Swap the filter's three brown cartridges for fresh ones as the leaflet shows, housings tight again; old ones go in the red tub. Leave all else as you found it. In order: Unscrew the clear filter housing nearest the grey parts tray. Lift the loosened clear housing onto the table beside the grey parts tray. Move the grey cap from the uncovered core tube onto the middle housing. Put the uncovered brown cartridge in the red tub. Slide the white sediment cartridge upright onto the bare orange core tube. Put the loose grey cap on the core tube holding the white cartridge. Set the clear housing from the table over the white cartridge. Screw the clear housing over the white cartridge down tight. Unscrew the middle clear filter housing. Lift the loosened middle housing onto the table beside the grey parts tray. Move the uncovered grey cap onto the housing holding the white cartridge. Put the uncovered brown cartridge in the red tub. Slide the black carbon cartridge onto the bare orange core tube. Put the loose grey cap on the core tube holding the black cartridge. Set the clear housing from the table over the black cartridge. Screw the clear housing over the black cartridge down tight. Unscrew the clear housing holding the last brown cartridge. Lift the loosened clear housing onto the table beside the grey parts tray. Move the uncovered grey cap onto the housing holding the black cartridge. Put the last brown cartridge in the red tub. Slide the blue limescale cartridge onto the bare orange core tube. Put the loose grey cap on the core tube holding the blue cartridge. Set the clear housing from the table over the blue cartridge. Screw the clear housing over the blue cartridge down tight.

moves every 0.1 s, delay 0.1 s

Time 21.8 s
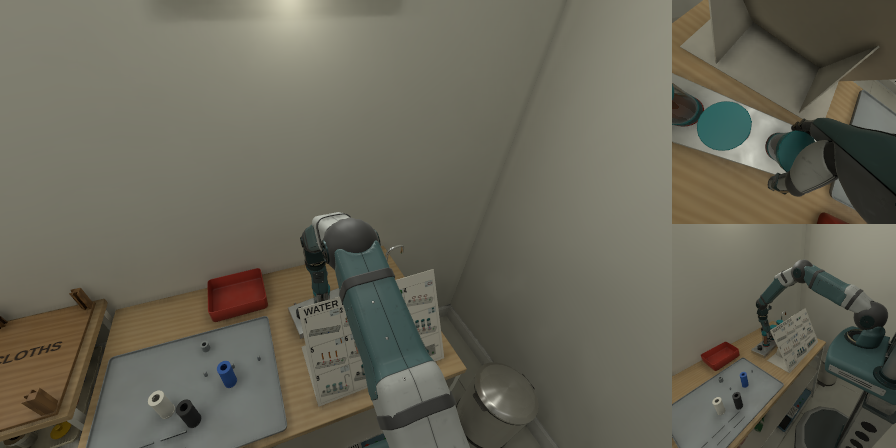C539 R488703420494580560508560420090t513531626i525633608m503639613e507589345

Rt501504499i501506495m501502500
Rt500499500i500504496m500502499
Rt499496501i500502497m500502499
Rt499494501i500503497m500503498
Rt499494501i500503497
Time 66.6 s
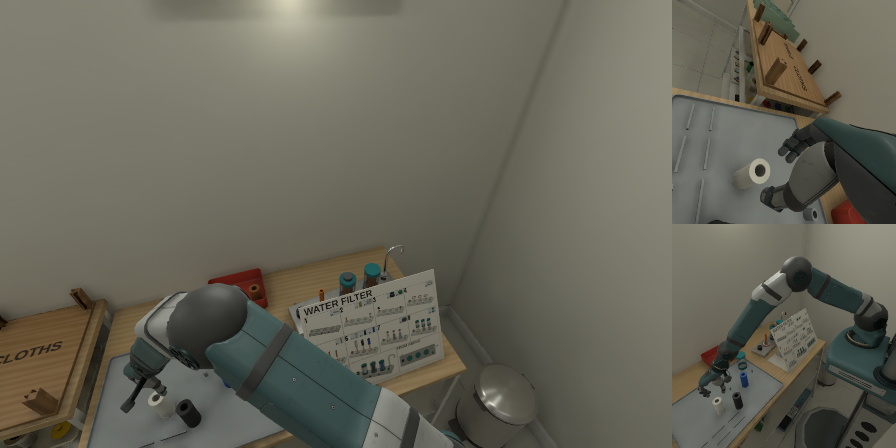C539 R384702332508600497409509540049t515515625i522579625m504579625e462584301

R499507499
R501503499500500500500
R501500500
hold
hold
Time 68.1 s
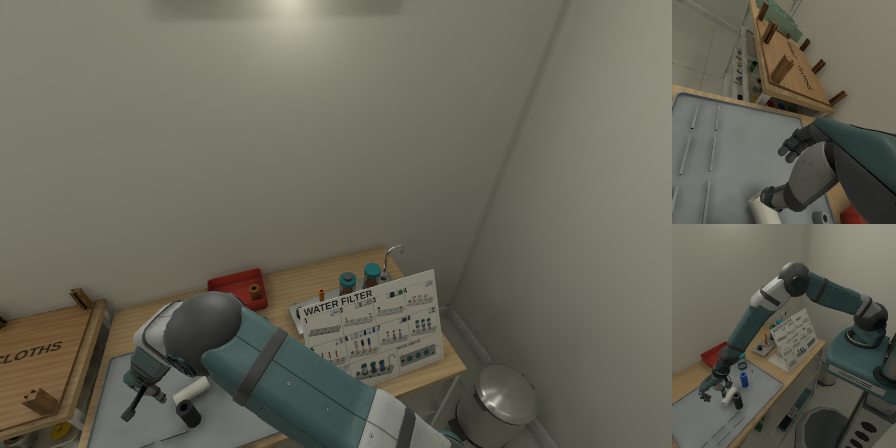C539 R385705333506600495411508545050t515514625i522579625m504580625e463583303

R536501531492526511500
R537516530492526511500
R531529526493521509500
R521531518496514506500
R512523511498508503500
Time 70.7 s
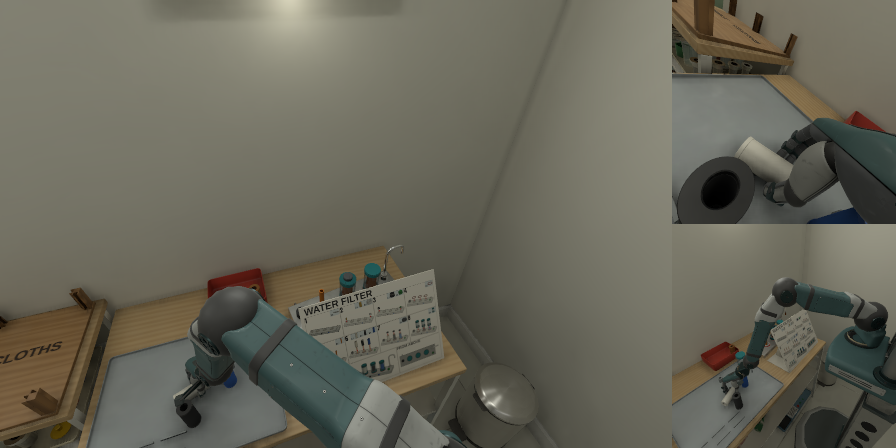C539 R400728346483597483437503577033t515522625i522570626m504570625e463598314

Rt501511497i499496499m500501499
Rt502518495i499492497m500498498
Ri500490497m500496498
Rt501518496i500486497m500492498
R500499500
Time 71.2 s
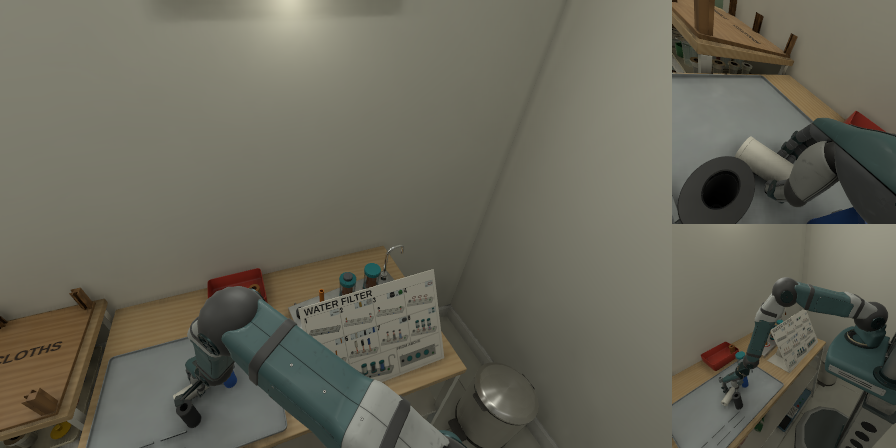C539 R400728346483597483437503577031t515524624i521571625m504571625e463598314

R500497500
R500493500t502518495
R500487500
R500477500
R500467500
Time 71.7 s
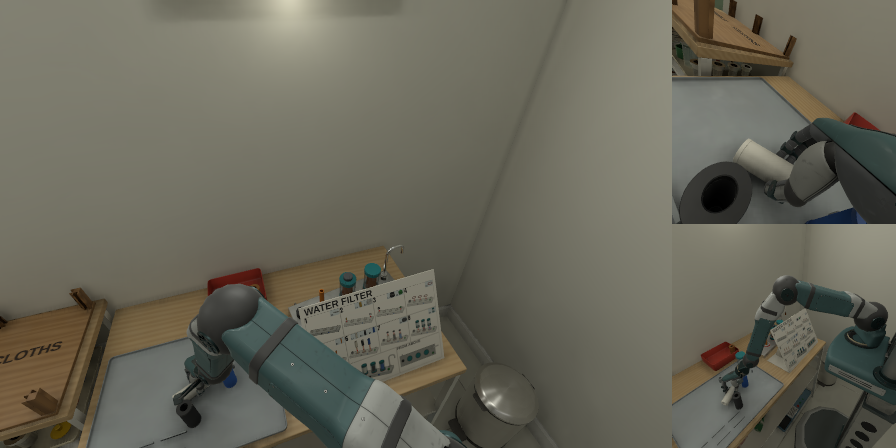C539 R400724346483597483437503577031t515524624i522570626m504570625e464593313

R501457500
R501449500501499500500
R505445497506493500500
R511447493514486500500
R520458489524475499500
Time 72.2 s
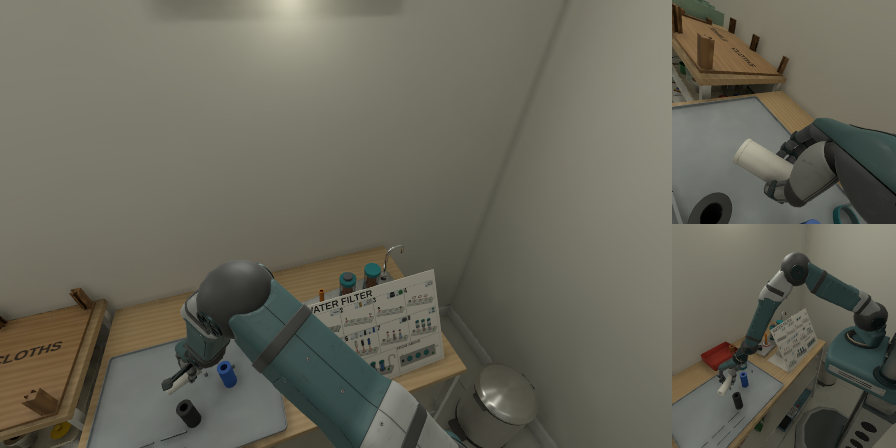C539 R402700345484598488432498573031t515524624i522570626m504570625e473573308

R527470484534468497500
R531482482540466496500
R533490480543467495500
R534499480545469494500
R534508480546472494500
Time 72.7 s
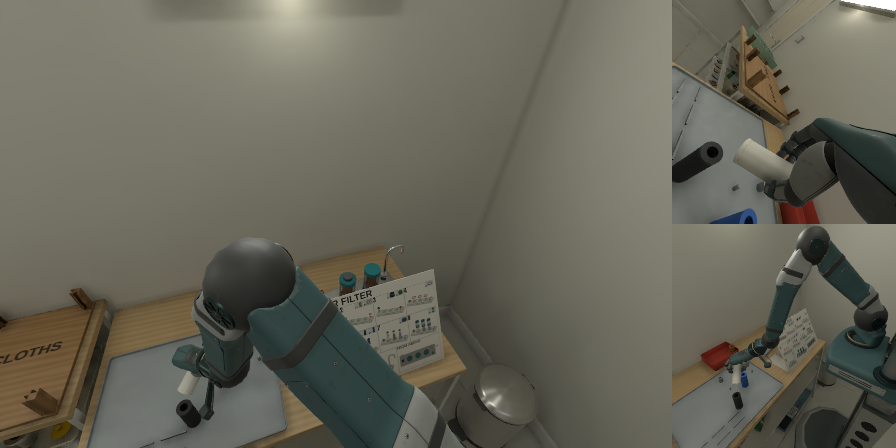C539 R416688339482589542405473516031t515524624i522570626m504570625e477564302

R534516480548475493500
R534522480548478493500
R531531483543483494500
R525540487535488496500
R516546492523493497500
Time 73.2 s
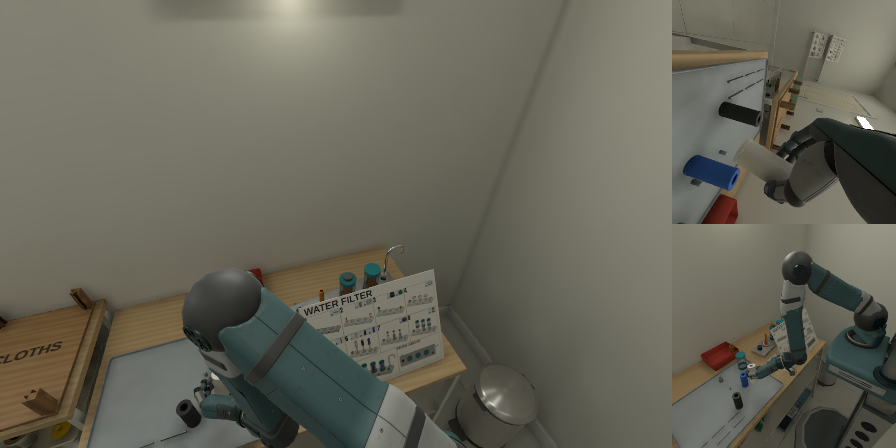C539 R432696331464539585407494463031t515524624i522570626m504570625e461591308

R509545496512497499500
R504537498504499500500
R502527499501500500500
R501514500
hold
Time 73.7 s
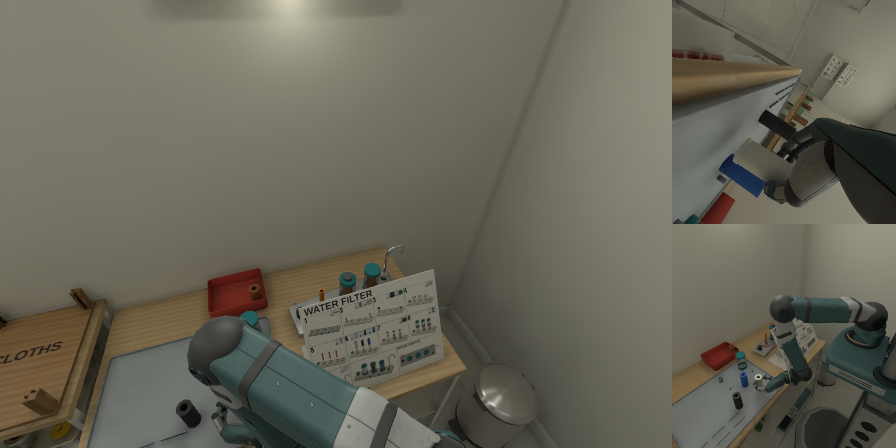C539 R435714330460525588409502459031t515524624i522570626m504570625e457612310

R500500500
hold
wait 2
R500505499499500500500
R499510499498500500500
R499511500
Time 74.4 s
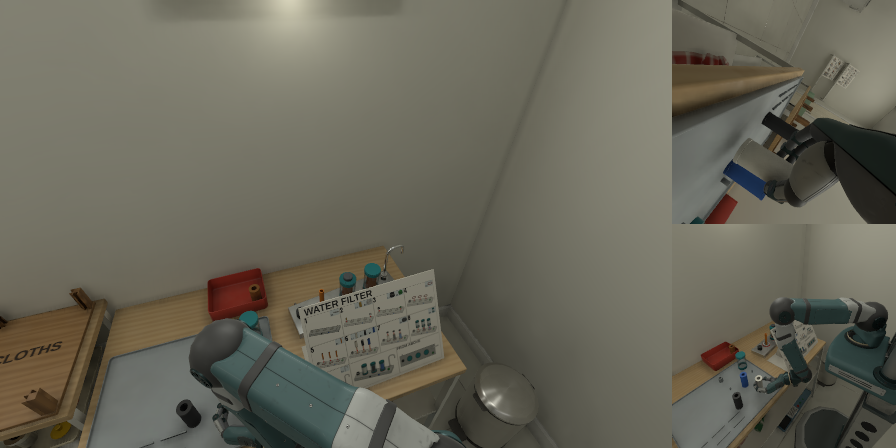C539 R435716330460526588409502459031t515524624i522570626m504570625e457614309

R500508500499500500500
R501506500
R500505500
R500503500
R500502500499500499500
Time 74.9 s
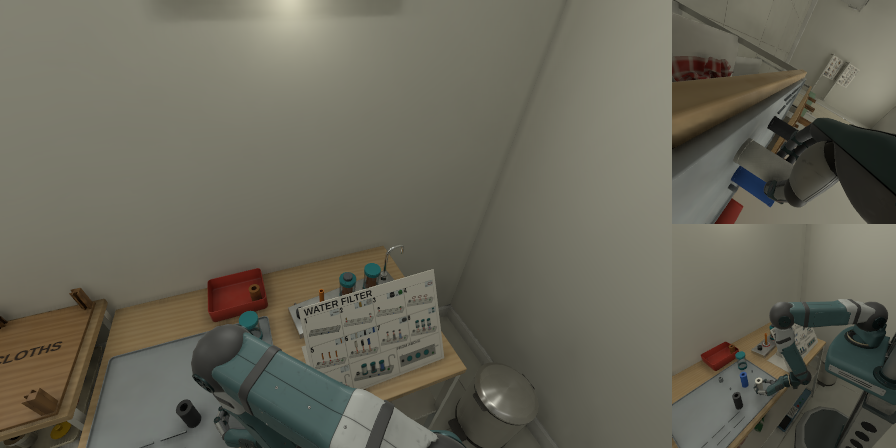C539 R435719330460526588409501459031t514523624i522569626m503569625e456617310

R500502500
hold
Rt502514497i499491498m501496499
Rt501505499i500497499m500499499
R500500500t500499500i500501500m500501500
Rt500497500i501503500m500503500
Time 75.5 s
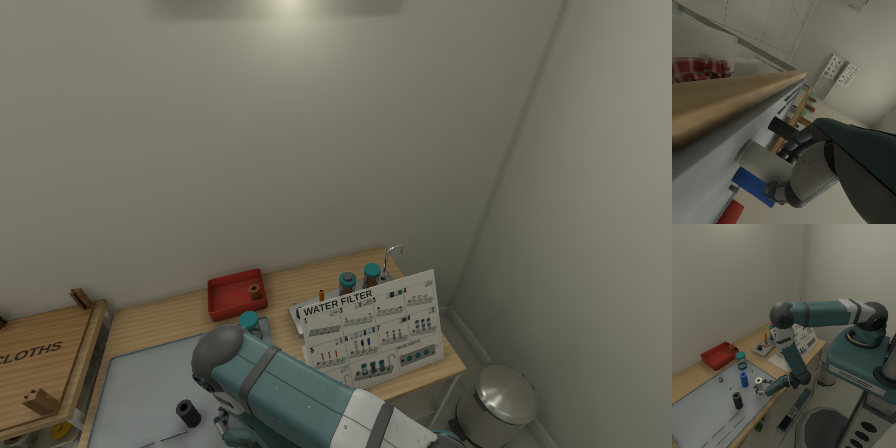C539 R435719330461527588409501459033t514522624i521570625m504570625e457616310

R500498500t501496500i500505500m500505500
Rt501490500i500511500m500510500
R501498500t501493500i500508500m500508500
R501498500
R500497500
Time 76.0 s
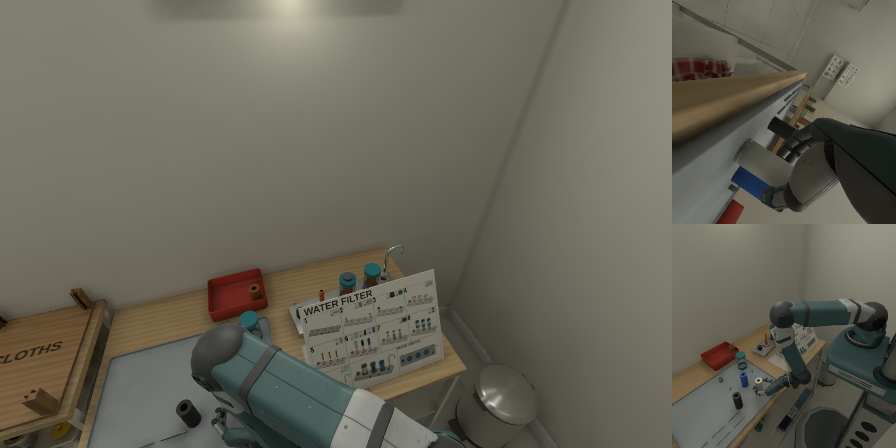C539 R435719330461528588409502459052t515513624i521580626m503580625e457615310

R500491500
R500484500
R500473500497501500500
R500465501490503500500
R499467503475508500500
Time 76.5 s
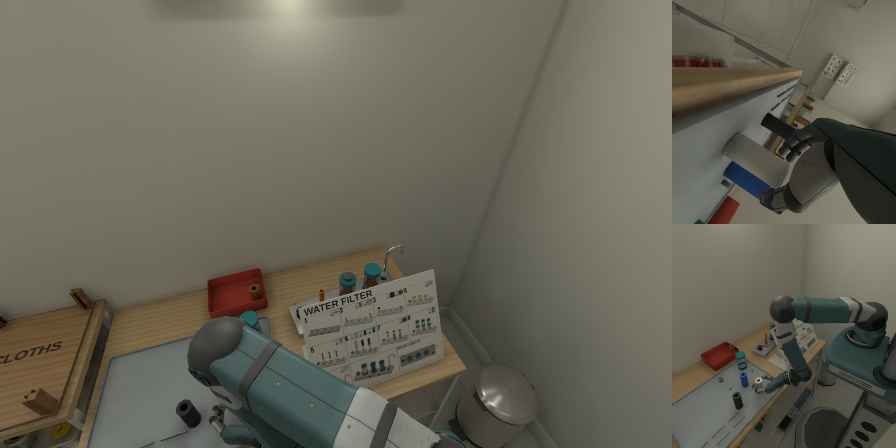C539 R435710330461530587409500459052t515513624i521581626m504580625e458602309

R498476503462514499500
R498483504455520498500
R498487504454524498500
R497493505455528498500
R497499506458531497500
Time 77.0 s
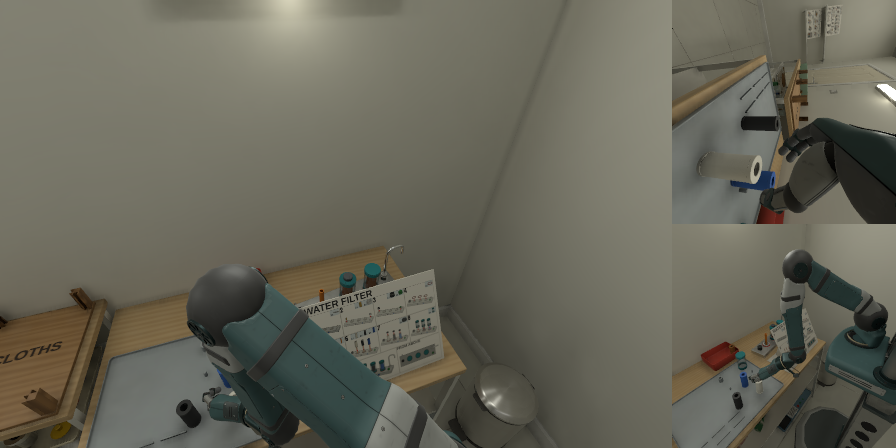C539 R435702330485582555401485496053t515513624i521581626m504581625e472571305

R497504506461533496500
R498506506465533495500
R498506505473528496500
R499505503482520497500
R500503501491511498500
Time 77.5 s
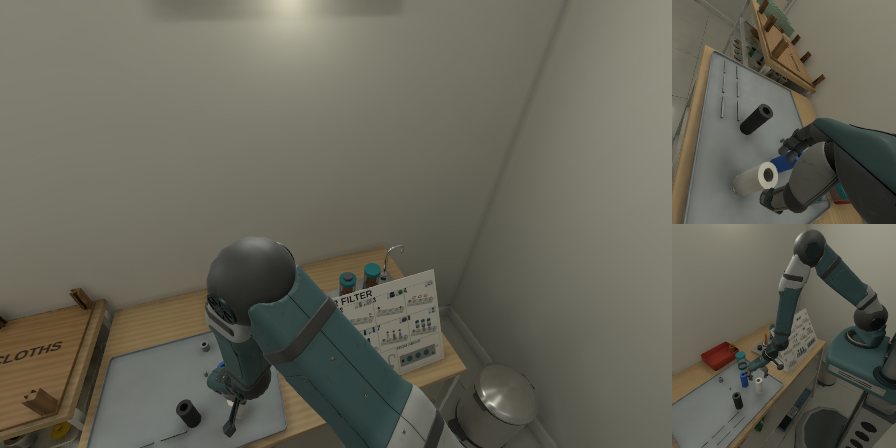C539 R434705331506600501414505551053t515513624i521581626m504581625e478566306

hold
hold
hold
R500507501
R501513502
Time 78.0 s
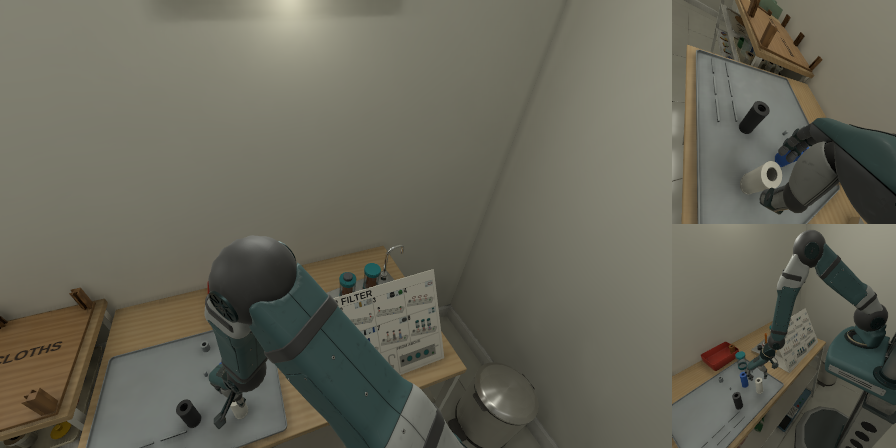C539 R434705331507600495417509556053t515513624i521581626m504581625e477567307

R501517502
R500517501
R500515500
R500513500
hold
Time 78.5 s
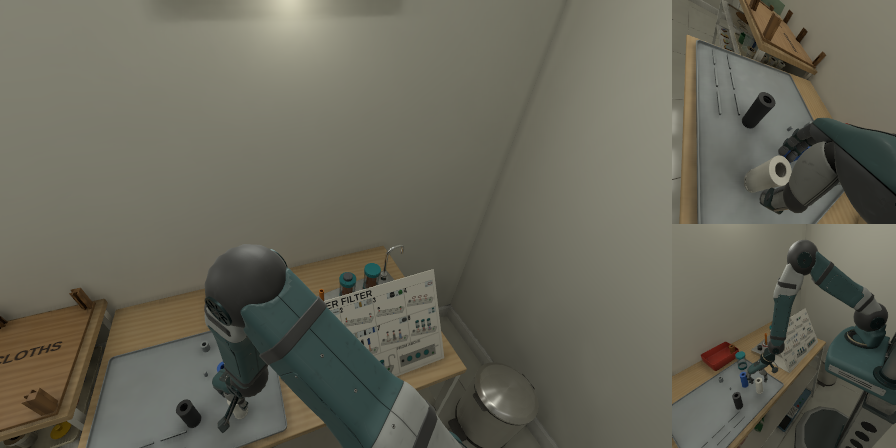C539 R434713331507600495417509556053t515513624i521581626m504581625e473573310

R500503500
hold
hold
Rt500507500i500494500m501494500
Rt500513500i500488500m501488500
Rt500513500i500488500m500488500
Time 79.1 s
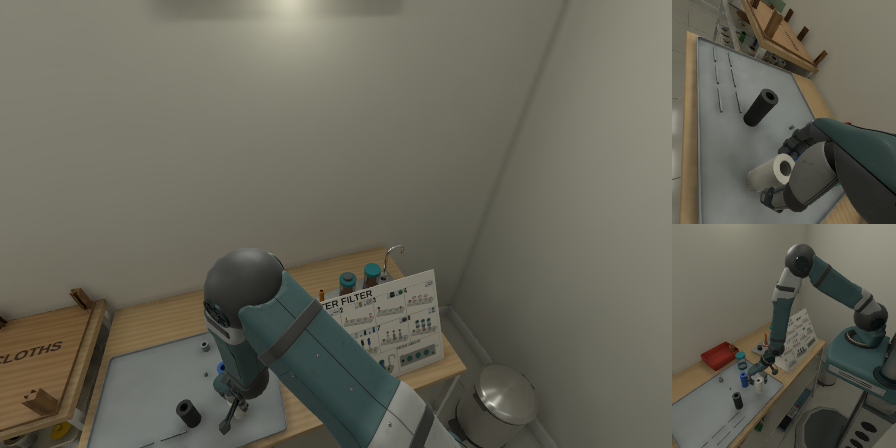C539 R434715331507600495417509556041t515519625i521575626m504575625e473574310

Rt500507500
Rt501503499i500498499m500501500
Rt501508497i499496498m500500499
Rt501513497i499493498m500499499
R501499500t501511498m500497499
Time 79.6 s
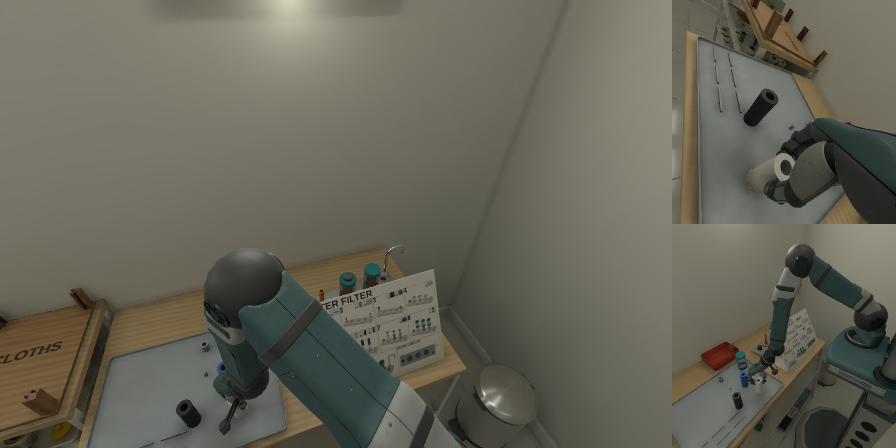C539 R434715331507600495417509556031t515524624i521571625m504571625e473574310

R501496500t501511498i500491498m500496499
R500488500i500490498m500495499
R500478501
R502469506500502500500
R506465515500504500500
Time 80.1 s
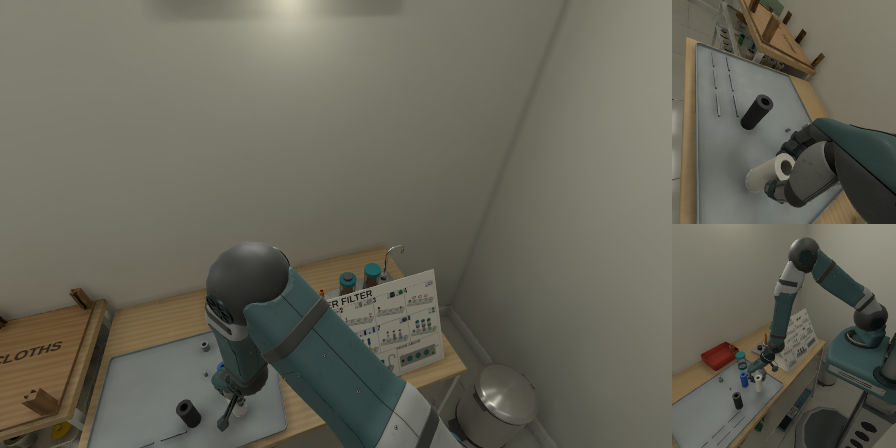C539 R435707332507600495418508556030t515524624i521570625m504570625e477567308

R512467532500508500500
R517470547500511500500
R520473557500513500500
R523474559500513499500
R527473558500513499500
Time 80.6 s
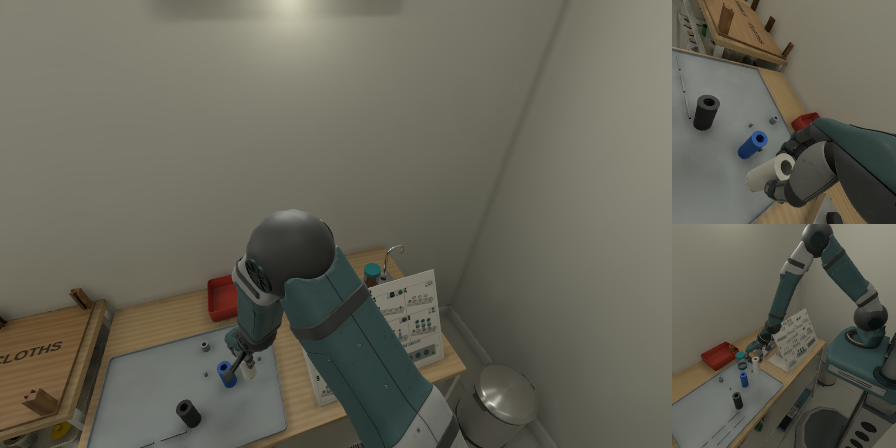C539 R442692355506600494430509571030t515524624i521570625m504569625e491558311

R530473556500513500500
R532473556500513500500
R533474555500512500500
R536479555501512500500
R540486554501513500500t500512497m501496499
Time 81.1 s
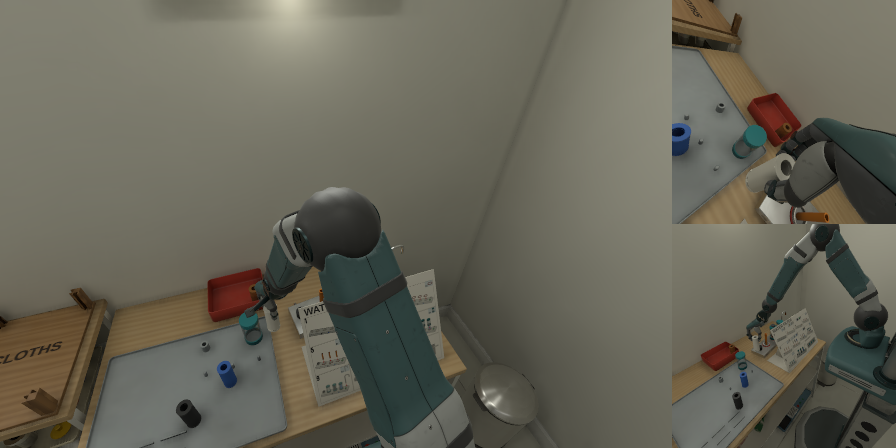C539 R458679383505600492448509585030t515524624i521570625m504569625e503555317

R545493552500513500500
R549497549500513500500
R550499545501512500500
R548500539501511500500
R539501530500508500500
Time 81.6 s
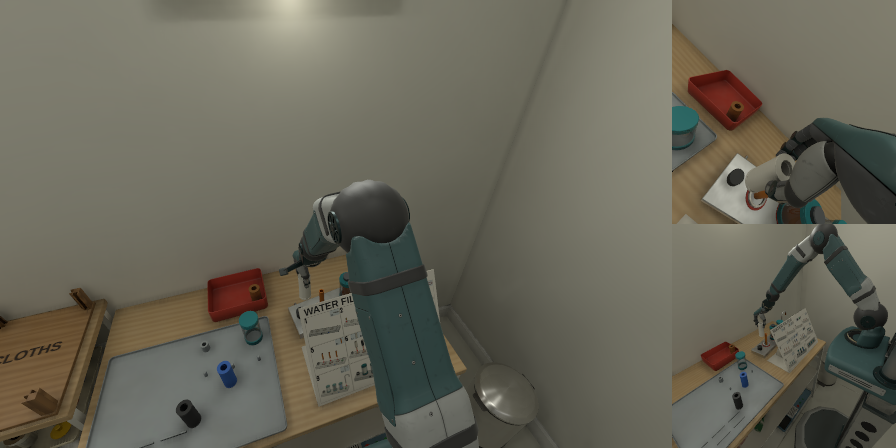C539 R481677406502600492468509594030t514524624i522569625m504570625e512559326

R527503520500505500500
R515507510500503500500
R507509504
R503506501
hold
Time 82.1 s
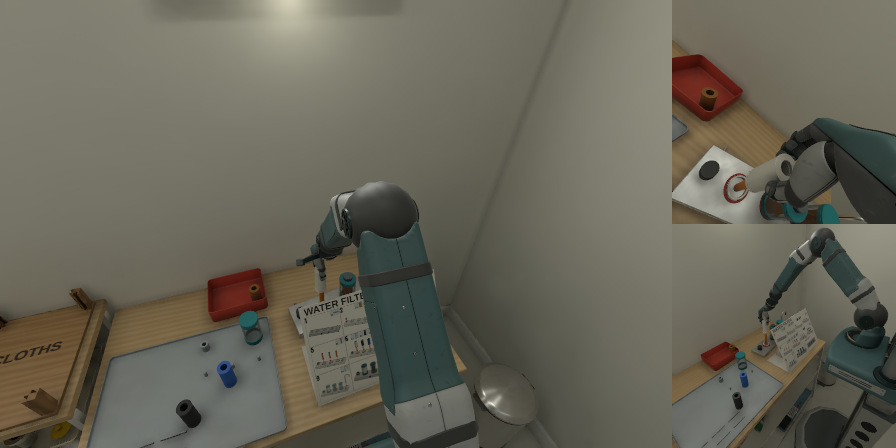C539 R488680412502600491473509596030t514524624i522569625m504570625e515562330

R501501500
Rt502512497
R500501500501499500500
R500504498503497499500
R500508497505495498500
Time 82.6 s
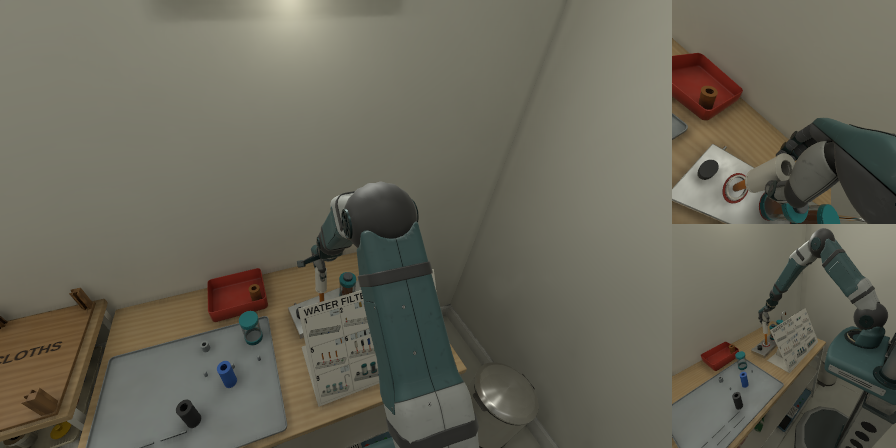C539 R488680412503600493472507596030t515524624i522569625m504570625e515562330

R500512498
R499515499501498499500
R499522501
R499529502
R500535502
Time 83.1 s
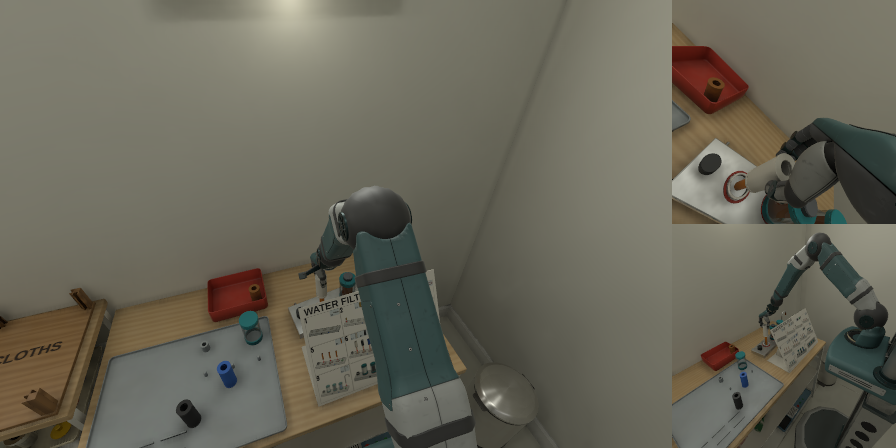C539 R488690412505600496468506595030t515524624i522569625m504570625e514568334

R500538501
R500535500
R500529500
R500521500
R501514500
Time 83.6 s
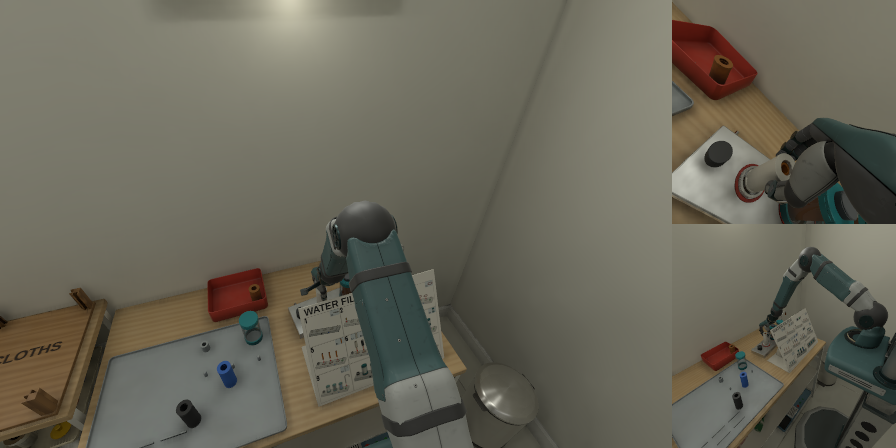C539 R488707412505600496468506595030t515524624i522569625m504570625e512579341

R500507500
hold
hold
hold
R500500500t502509499i499494499m500497499
Rt501503500i500498500m500499500
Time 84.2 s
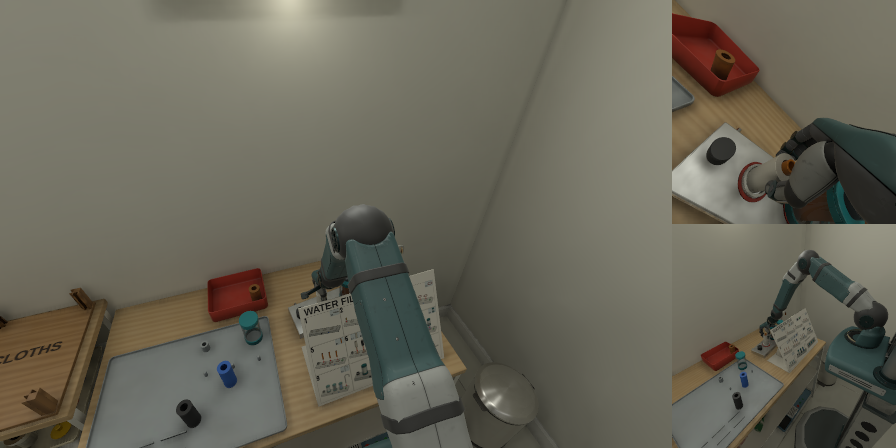C539 R488708412505600496468505595030t515524624i521569625m504570625e511580342

R500499500t500499500i500501500m500501500
R500497499t499497500i500503500m500503500
R500491499t500495500i500505500m500505500
R501482500t500495500i500505500m500505500
R502469501
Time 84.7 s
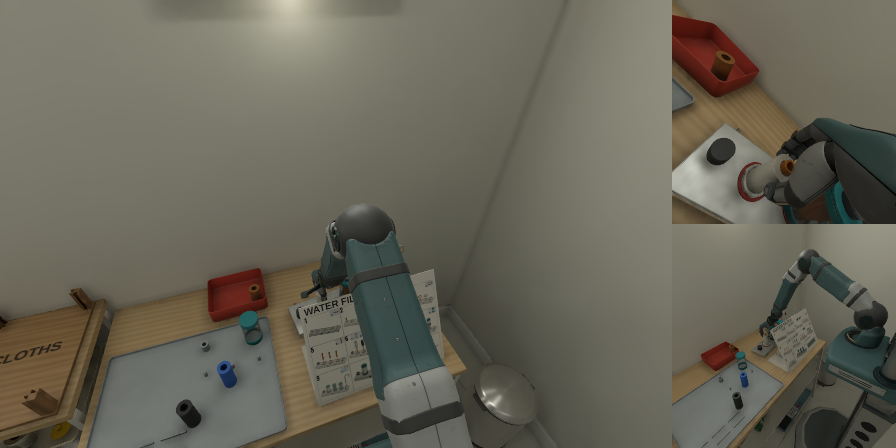C539 R488706412505600496468505595039t515520624i521574625m504574625e512577340

R505460503500502500500
R518461509500505501500
R532469515500509502500
R542481520500511502500
R544489521500511502500
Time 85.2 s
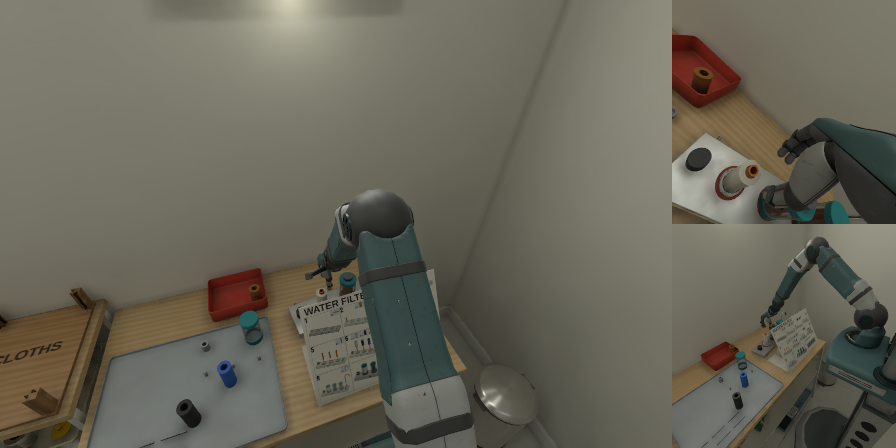C539 R497689416503600496476504597044t515517624i522576625m504576625e519568335

R537496517500509501500
R526500512501506501500
R515505507501504500500
R507508503
hold
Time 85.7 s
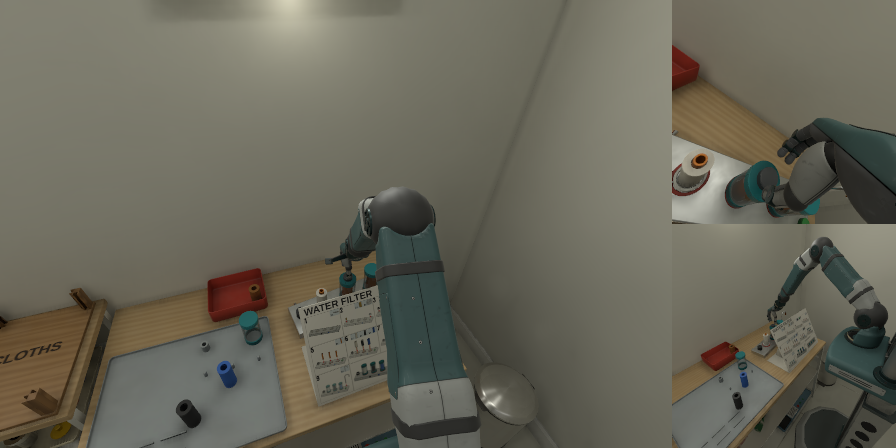C539 R510688423500600496488504599044t515517624i522576625m504576625e524570338

R501502500500500500500
hold
hold
R500507500
R500513500
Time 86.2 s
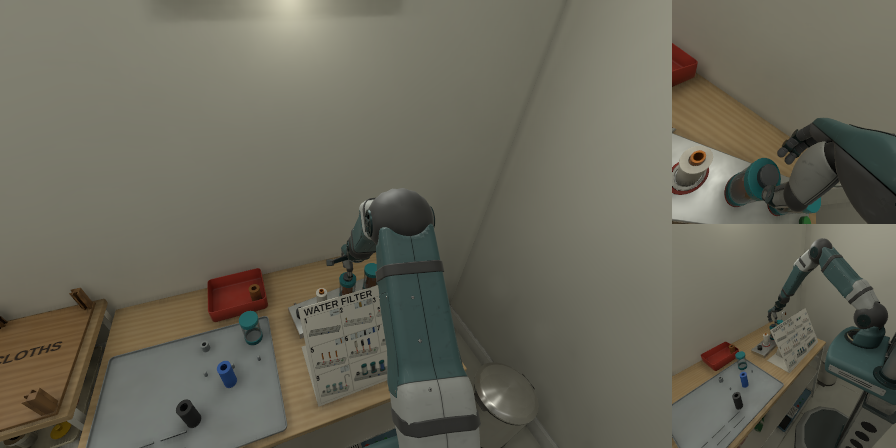C539 R511690423500600496489504599044t515517624i522576625m504576625e524570338

R500516500
R500514500
R500508499
hold
hold
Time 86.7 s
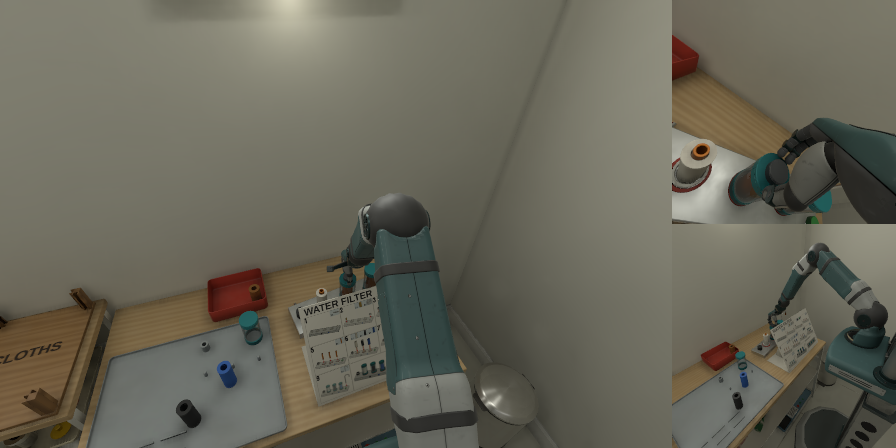C539 R510695423500600497488503599044t515517624i522576625m504576625e524574341

R500501500
Rt501507500i500494500m500494500
Rt501513500i500488500m500488500
Rt500512500i500488500m500488500
Rt500501500i499498499m500499500
Rt500500499i499496498m500503499
